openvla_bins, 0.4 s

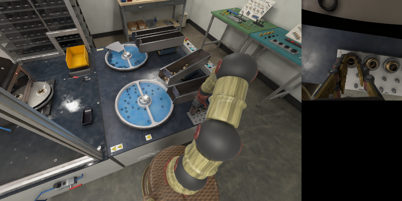R 366 91 1009, 0 58 81, 86 -41 30, 23. Base. Camera 903, 0 -58 -81

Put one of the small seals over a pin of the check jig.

128 128 126 128 128 128 43 128 128 128
